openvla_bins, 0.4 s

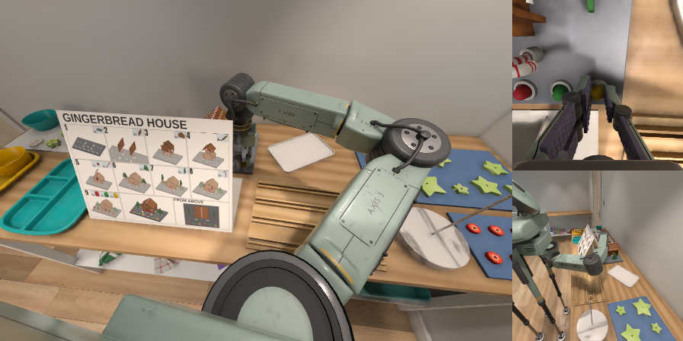R -44 -32 615, -1 64 77, 99 8 -6, 16. Base. Head 13 50. Camera 1342, 0 -64 -77

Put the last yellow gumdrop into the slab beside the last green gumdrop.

128 128 128 128 128 128 66 128 128 128 128 128
